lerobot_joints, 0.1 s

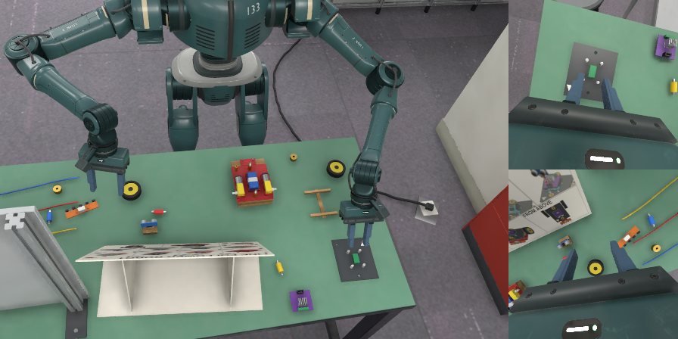R joints 61 72 -64 116 -114 83 58, 454 -354 157, 31 -9 -95, -28 -96 0, 61. L joints 67 44 -79 73 -122 51 33, 648 300 64, 54 -2 -84, -5 -100 0, 33. Torso joints 452. Base. Camera 1108 -184 1194, -53 17 -83, 17 98 9
{"right_j1.pos": 61.4, "right_j2.pos": 72.3, "right_j3.pos": -63.6, "right_j4.pos": 115.7, "right_j5.pos": -113.8, "right_j6.pos": 82.8, "right_j7.pos": 58.0, "right_grip.pos": 55, "left_j1.pos": 66.8, "left_j2.pos": 43.7, "left_j3.pos": -79.3, "left_j4.pos": 72.7, "left_j5.pos": -121.8, "left_j6.pos": 51.5, "left_j7.pos": 33.3, "left_grip.pos": 30, "t1.pos": 452.4, "forward.pos": 0.0, "left.pos": 0.0, "turn_left.pos": 0.0}

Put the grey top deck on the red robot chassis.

{"right_j1.pos": 61.4, "right_j2.pos": 72.3, "right_j3.pos": -63.6, "right_j4.pos": 115.8, "right_j5.pos": -113.7, "right_j6.pos": 82.8, "right_j7.pos": 58.0, "right_grip.pos": 55, "left_j1.pos": 65.8, "left_j2.pos": 40.6, "left_j3.pos": -79.3, "left_j4.pos": 66.7, "left_j5.pos": -121.2, "left_j6.pos": 49.0, "left_j7.pos": 30.9, "left_grip.pos": 30, "t1.pos": 452.4, "forward.pos": -0.1, "left.pos": 0.1, "turn_left.pos": 0.0}
